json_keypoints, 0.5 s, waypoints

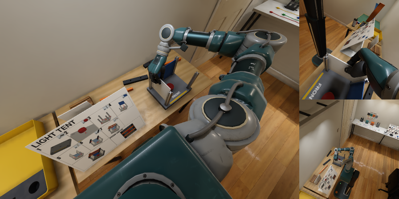R 348 -284 203, -29 -3 -96, -13 99 1, 0, tips 15 37 125, 20 51 126, 4 51 124, -13 49 121, -28 48 109. Base. Head -35 63. Camera 103 -42 661, 36 -26 -90, -58 -81 0
{"arm": {"points": [382.6, -280.2, 317.5, 349.4, -293.6, 202.5, 346.9, -273.8, 202.7], "thumb": [15.2, 37.0, 124.9], "index": [20.3, 50.8, 125.6], "middle": [4.1, 51.4, 124.4], "ring": [-12.9, 49.0, 121.4], "little": [-27.7, 48.3, 109.4]}, "base": [0.0, 0.0, 0.000], "head": [-0.619, 1.107]}

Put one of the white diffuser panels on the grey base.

{"arm": {"points": [381.9, -280.1, 276.3, 349.1, -293.5, 161.2, 346.6, -273.7, 161.4], "thumb": [17.2, 56.9, 117.8], "index": [19.8, 41.9, 121.8], "middle": [4.2, 50.1, 123.7], "ring": [-12.3, 46.3, 120.3], "little": [-27.6, 48.1, 109.4]}, "base": [0.0, -0.1, 0.000]}
